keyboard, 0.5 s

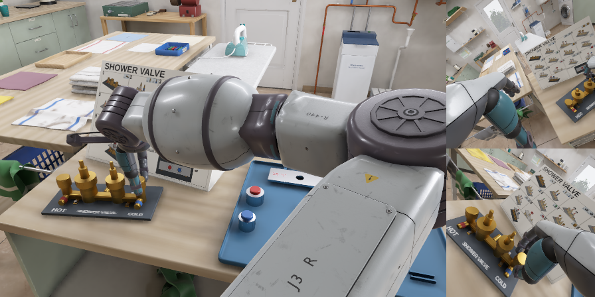R -209 475 645, 2 100 -1, -15 1 99, 30, tips 21 33 153, 34 83 155, 8 83 154. L -562 234 647, 0 100 0, -22 0 -98, 119, tips 21 14 152, 30 -130 154, 6 -130 154. Camera 547, 0 51 86, 100 1 0

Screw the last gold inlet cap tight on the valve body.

R> d1 q15 middle 1 0 0
